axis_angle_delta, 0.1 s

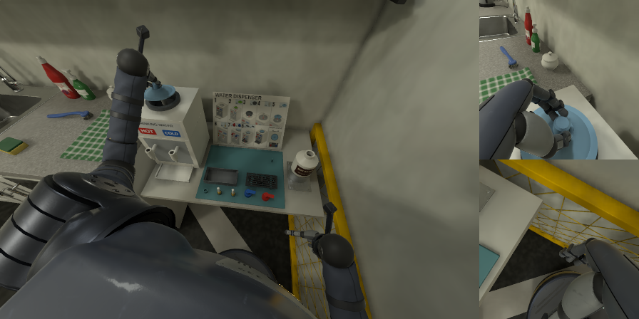R 326 -104 121, 6 58 -81, 36 -77 -53, 96, tips 15 -12 123, 21 106 124, 4 106 125, -13 107 122, -28 104 102. L 505 623 422, 63 9 -77, 15 -99 1, 19, tips 13 -30 124, 23 -64 125, 6 -65 125, -11 -43 56, -22 -42 51. Base. Head 28 54. Camera 115 35 763, 52 28 -81, 47 -88 0

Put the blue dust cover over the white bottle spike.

right position: 0.0 0.0 0.0
left position: 0.0 -0.1 -0.2; rotation: 0.76 -0.64 0.07 0.8; gripper: 0.4; thumb: 0.1 -1.5 -0.4; index: -0.1 0.7 -0.2; middle: 0.0 0.7 -0.2; ring: 0.0 0.0 0.0; little: 0.1 0.0 0.0
base: 0.0 0.0 0.0
head: -0.1 0.0
